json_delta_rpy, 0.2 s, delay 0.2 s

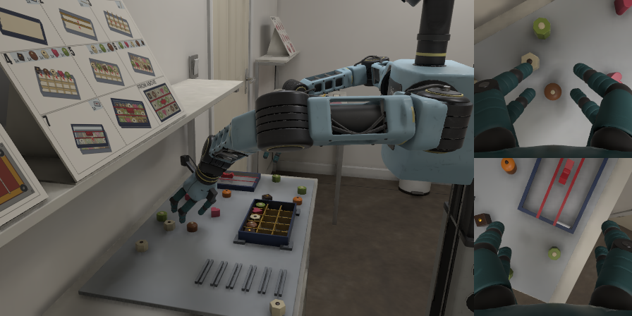R 462 -315 944, 38 18 -91, 42 -91 0, 112, tips 19 -66 131, 19 66 131, -19 66 131, -19 -66 131. L 603 64 886, 46 -27 -85, -50 -87 0, 47, tips 19 32 131, 19 -32 131, -19 -32 131, -19 32 131. Base. Camera 250 999 1364, 22 -92 -32, -97 -23 1

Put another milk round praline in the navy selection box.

{"left": {"position": {"x": -0.1, "y": -0.1, "z": -12.6}, "rotation": {"roll": 0.0, "pitch": 0.0, "yaw": 0.2}, "grip": 0.33}}
